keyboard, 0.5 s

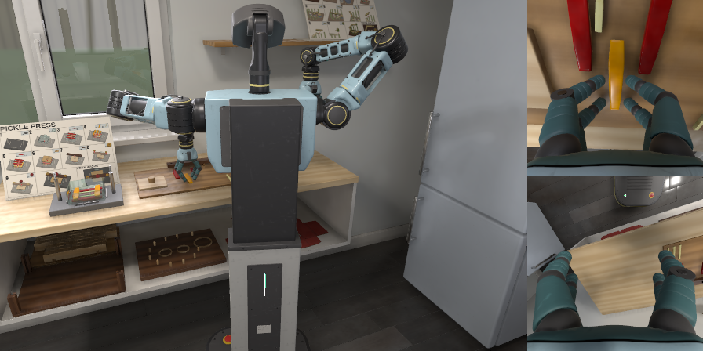R 179 339 1449, 0 100 0, -100 0 -9, 112, tips 19 -66 131, 19 66 131, -19 66 131, -19 -66 131. L -321 627 1500, 0 100 0, 91 0 42, 26, tips 19 21 132, 19 -21 131, -19 -21 131, -19 21 131. Base. Camera 656, 0 38 92, 100 -1 0

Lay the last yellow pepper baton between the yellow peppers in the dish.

L> a1 f4 w2 e1 x24 thumb 0 -8 -2 index 0 11 -3 middle 0 11 -3 ring 0 -10 -3
